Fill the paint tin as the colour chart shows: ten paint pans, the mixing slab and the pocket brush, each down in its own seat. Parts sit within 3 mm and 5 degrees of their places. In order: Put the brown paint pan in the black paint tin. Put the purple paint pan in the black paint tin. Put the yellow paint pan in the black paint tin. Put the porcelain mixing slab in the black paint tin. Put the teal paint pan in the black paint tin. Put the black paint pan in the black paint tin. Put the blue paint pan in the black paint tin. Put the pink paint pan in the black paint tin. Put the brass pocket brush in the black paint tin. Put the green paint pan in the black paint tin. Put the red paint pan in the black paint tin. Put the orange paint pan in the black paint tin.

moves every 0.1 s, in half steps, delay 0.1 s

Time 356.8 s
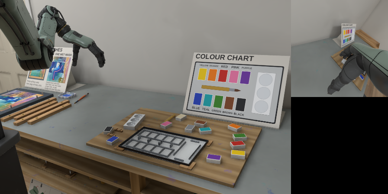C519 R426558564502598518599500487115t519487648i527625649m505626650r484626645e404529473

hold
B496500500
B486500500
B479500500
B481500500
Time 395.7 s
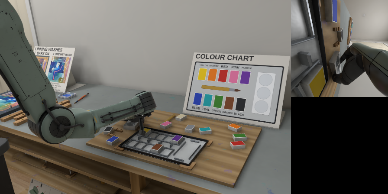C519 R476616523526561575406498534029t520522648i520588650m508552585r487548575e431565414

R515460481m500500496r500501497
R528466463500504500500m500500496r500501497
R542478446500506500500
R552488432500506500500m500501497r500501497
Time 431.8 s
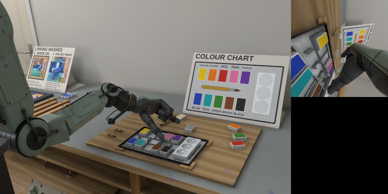C519 R513608481568561459553498585082t520487648i520623649m507553590r487548580e416568403

R502500512504514507500t500505501i500495501
R503502519507520510500t500508501i500492501
R503504523511524512500t500510501i500491500
R504502525513528516500t500509501i500490500
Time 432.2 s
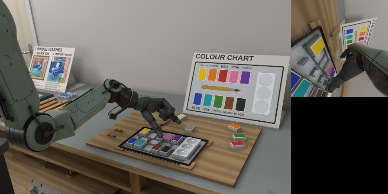C519 R513609485558567454564497577070t520494649i520614650m507553590r487548580e420567411

R503502528514530518500t500506500i500490500
R503502528515530515500t500504498i500490498
R503504528516530514500t500504498i500490492
R503504528518530513500t500506499i501490487
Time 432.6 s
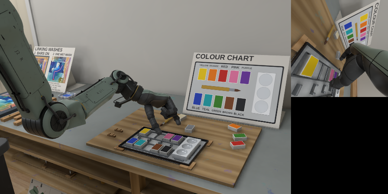C519 R513610490541577451578498562056t520502649i520601649m507553590r487548580e425565420

R502502526517530511500t500508500i502491484
R504502525517530511500t500509495i502491488
R503504528519530510500t500511488i501491494
R503504528520530508500t501511482i501491499
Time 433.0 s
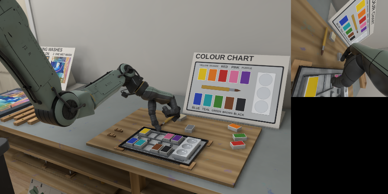C519 R513611496522587455591498542038t520513646i522588631m507553590r487548580e431561429

R502502526519530506500t501510485i501490500
R502502526521530505500t502509492i501495500
R502504526521530505500t501510498i501496500
R502504526521528505500i500498500
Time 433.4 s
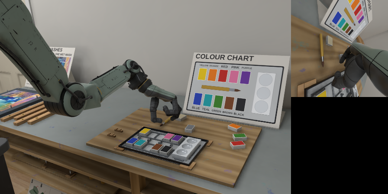C519 R513613502509593465598498519020t522527629i523578630m507553590r487548580e435557437

R503502528522528502500t500503500
R501504527521530500500t500502500
R501504527521530500500t500503500
R501502527521530498500t500500499i500499500
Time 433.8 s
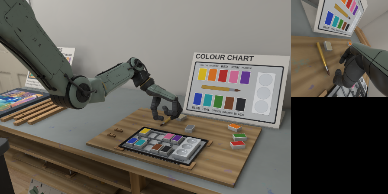C519 R513614509501598480600498496013t522533629i523577631m507553590r487548580e438554442

R501502527521530498500t500502499i500497499m500500499r500500498
R502504529520530496500t500501500i500499500m501500500r500500499
R503504528520530494500t500501500
R501504527520528494500t500501500i500501500m500500501r500500501
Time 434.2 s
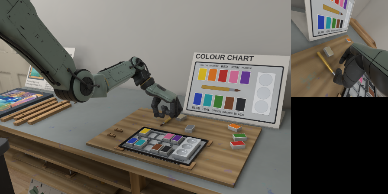C519 R513615516501600497595498469010t522535629i524576630m508553589r487548579e441549448

R499504528520528494500t500501500
R500504525519528492500
R501502522516526492500
R500502518511520492500
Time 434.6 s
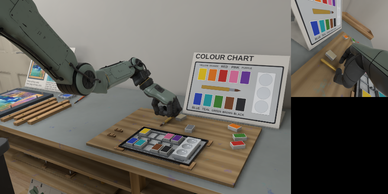C519 R514616522507599509588498452010t522536629i524576630m508553590r487548580e441547452

R500500513508512494500
R499502507504506498500
hold
hold
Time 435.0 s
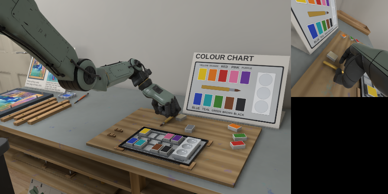C519 R514616525511599513583498444010t522536629i524576630m508553590r487548580e442544455

hold
R502520499
R502538499
R499536498
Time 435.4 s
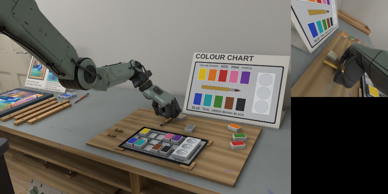C519 R514620524511599513583498445010t522536629i524576630m508553590r487548580e442543456

R499522498502500499500
R500510500
hold
Rt500500501
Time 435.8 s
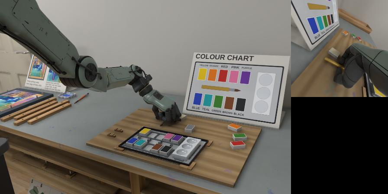C519 R514623524511598514583498445009t522536628i524576630m508553590r487548580e443542457

hold
Rt500501501i500499500
Rt500504501i500495500
hold
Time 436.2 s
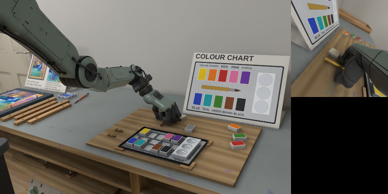C519 R514623525511598514583498445008t522537628i524576630m508553590r487548580e443543457

Ri501495500
Ri501495500
Rt500501500i500495500
Rt500502500i500495500
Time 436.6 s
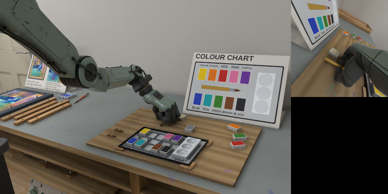C519 R514623525511598514583498445002t522540628i525569631m508553590r487548580e443542457

Rt500499501i500499500
Rt500502499i500497498m500500498r500500499
Rt501505498i501495497m500499496r500500496
Rt501508497i502493496
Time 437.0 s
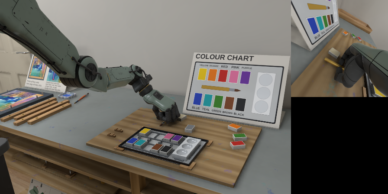C519 R514623525511598514583498444000t522541627i525567630m508552588r487548578e443542457

Rm500500496r500500496
Rt501508498i501492497m500500496r500500497
Rm500500496r500500497
Rm500500496r500501497
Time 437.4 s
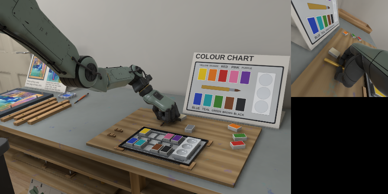C519 R514623525511598514583498444000t522542627i525566630m508552583r487548574e443542457

R499502498t501508497m500500496r500501497
R499496498
R499486498m500501497r500501497
R498464496500496500500
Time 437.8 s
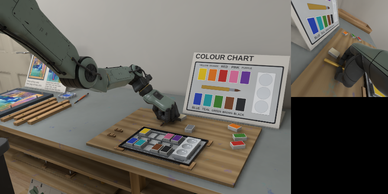C519 R514622524511598514583498445000t522542628i525566631m508552579r487549570e442543456

R497450490500490500500
R494454480500484500500m500501498r500502499
R492468472500476500500
R491484466500468500500
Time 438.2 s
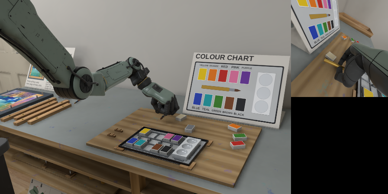C519 R513612521509598515589498455000t522542628i525566631m508554576r487552568e438552446

R489496463500464500500
R488500461500464500500
R488500461500462500500
R490500460500462500500
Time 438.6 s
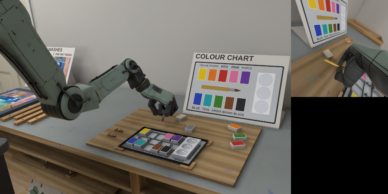C519 R510611514505598517598498478000t522542628i525566631m508554575r487552568e434559434

R488500461500464500500
R488500461500464500500
R489502463501464502500
R489502463501464502500
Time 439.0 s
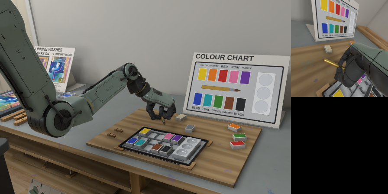C519 R507612504499599517599499510000t522542628i525566631m508554575r487552568e428565418

R489500463500464500500
R486500462500464500500
R486500462500464500500
R489500463500462500500
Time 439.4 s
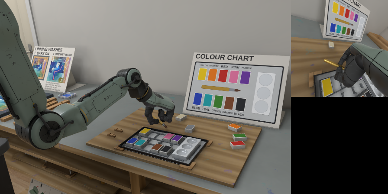C519 R505611497495599516594499534000t522542628i525566631m508554575r487552568e424567410

R489500463501462502500
R489502463501464502500
R489502463500464500500
R486500462498464501500
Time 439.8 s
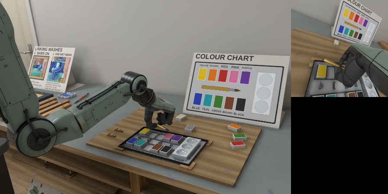C519 R501612487490598514578499562000t522542628i525566631m508554575r487552568e420568403

R487500464498464501500
R489506467498464501500
R490514469501468502500
R491522475501476502500
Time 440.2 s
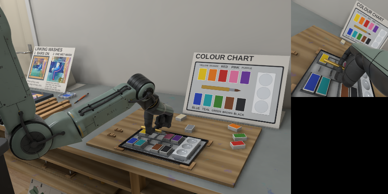C519 R499613480487599511559499580000t522542628i525566631m508554575r487552568e420568401

R493528483498484501500
R496518493498492501500
hold
hold
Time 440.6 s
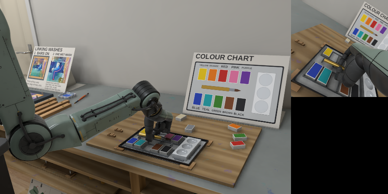C519 R498617477485598509553500585000t522542628i525566631m508554575r487552568e420568401

R500506500500506500500
R498514501500510500500
R496516502
R498512501500502500500
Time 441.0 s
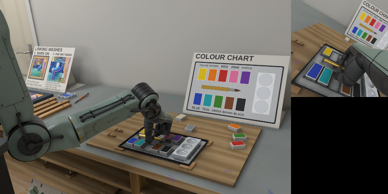C519 R497619478486598510557500582000t522542628i525566631m508554575r487552568e419568400

R500510500
R500508500
R500504500t501506498i501493496
Rt501505498i501495496
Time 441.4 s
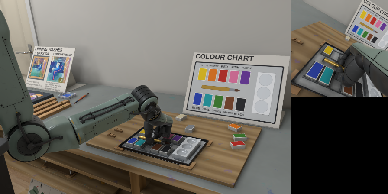C519 R498621478485598510557500582000t522542628i525566631m508554575r487552568e419568400

Rt501504499i501495497
Rt501502499i501497498
hold
Rt500501500i500499500
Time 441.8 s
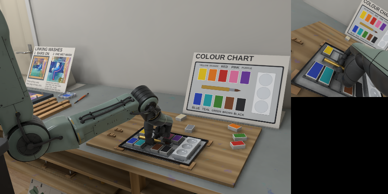C519 R498621478486598510557500582000t522541628i525567630m508554575r487552568e419568400

Rt499500500i499500500
Ri500501500
Rt500499500
Ri500501500
Rt500497500i499503500
Rt500495500i499505499
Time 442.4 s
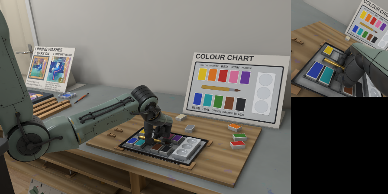C519 R497621478486598510557500582002t522540628i525568631m508554575r487552568e419568400

Rt500495500i499505500
Rt500495500i499504500
Rt501496501
Rt501501502i500503501m500498514r500496512
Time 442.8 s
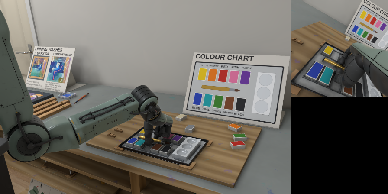C519 R497621478486598510557500582009t522535627i524573630m508554575r487552568e419568400

Rt500500501i500499500
Rt500504499i500496499m500500508r500498506
Rt500507497i501492497m500500497r500501497
Rm500500496r500500496
